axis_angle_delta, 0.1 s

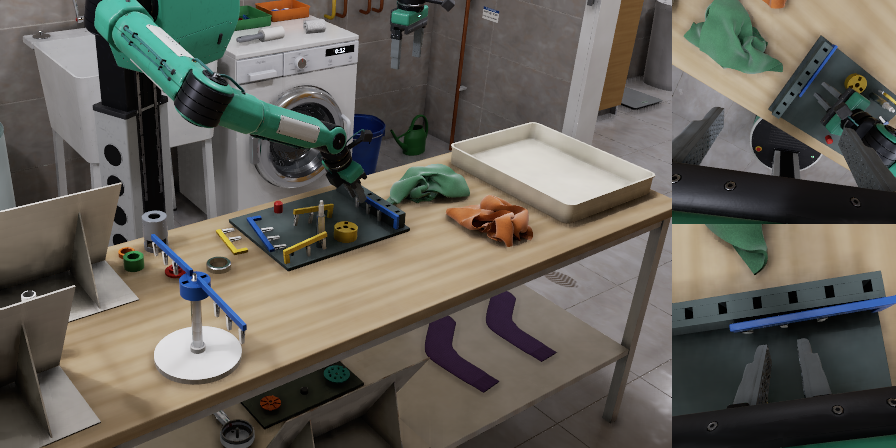R 602 30 75, 20 46 -87, 92 -39 1, 26. L 652 150 416, 0 0 -100, 0 -100 0, 110. Base. Camera 1459 -1650 1017, -42 77 -48, 87 50 4

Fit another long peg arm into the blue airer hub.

right position: 0.4 1.2 -2.3
left position: 0.0 0.0 0.0
base: 0.0 0.0 0.0
